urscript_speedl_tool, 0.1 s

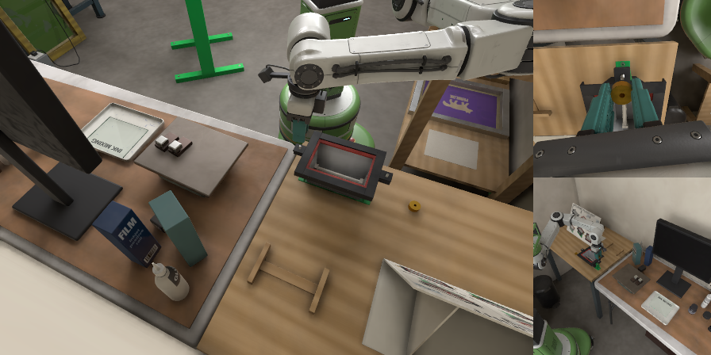R 66 520 500, 0 100 0, 29 1 96, 26. Base. Camera 692, -2 81 58, 100 3 0

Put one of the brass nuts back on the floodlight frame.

speedl(in_tool([-0.004, 0.004, 0.105, 0.00, -0.01, -0.03]), a=5)
rq_move(255)
set_base([0.000, 0.000, 0.00])
